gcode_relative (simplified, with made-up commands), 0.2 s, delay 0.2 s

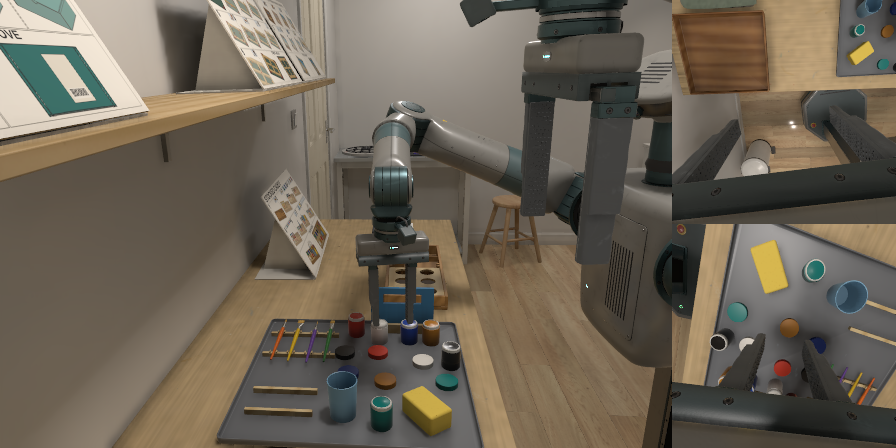R 516 -25 160, -1 -1 -100, 100 8 -1, 53. L 395 397 476, 0 0 -100, 0 -100 0, 128. Base. Camera 594 861 627, 3 -95 -30, -100 -2 -4

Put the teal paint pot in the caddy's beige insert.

T1 G91 G1 X7.5 Y32.4 Z-23.6 A0.1 B0.0 C0.4 S53.4
